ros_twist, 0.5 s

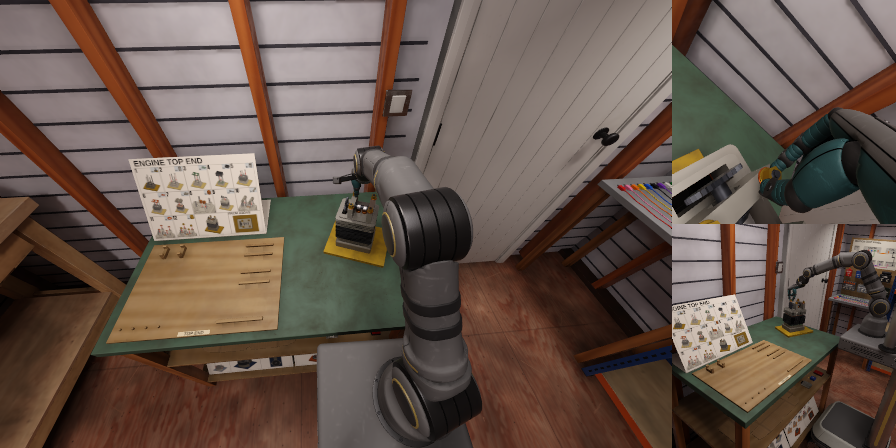R 596 53 224, -1 0 -100, 100 -5 -1, 2, tips 13 28 104, 13 48 106, 6 36 61. Base. Camera 17 154 745, 65 -4 -76, -6 -100 0

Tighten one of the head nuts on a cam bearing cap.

twist: {linear: {x: -0.001, y: 0.000, z: 0.000}, angular: {x: 0.01, y: -0.01, z: -0.43}}
gripper: {position: 0.000}
thumb: {thumb_x: 0.002, thumb_y: 0.017, thumb_z: -0.011}
index: {index_x: 0.003, index_y: -0.016, index_z: -0.013}
middle: {middle_x: 0.000, middle_y: 0.000, middle_z: -0.008}
cmd_vel: {linear: {x: 0.000, y: 0.000}, angular: {z: 0.000}}
